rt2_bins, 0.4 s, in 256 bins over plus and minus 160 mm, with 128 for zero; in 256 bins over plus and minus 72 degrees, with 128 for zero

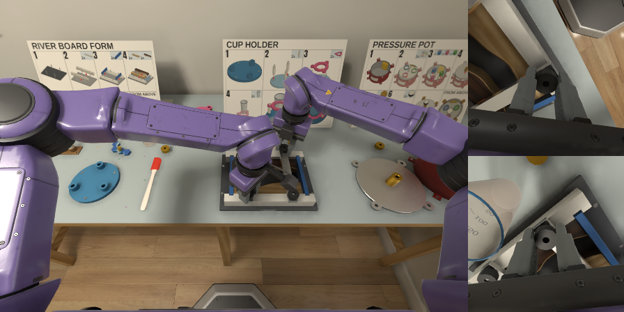R 538 -160 71, -1 0 -100, -49 -87 0, 27. L 378 -39 71, 0 0 -100, -73 68 0, 28. Base. Head 0 52. Camera 125 0 547, 62 0 -78, 0 -100 0

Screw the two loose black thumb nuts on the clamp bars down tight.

0 128 128 129 128 127 128 149 128 128 128 128 128 128 150 128 128 128 128 128
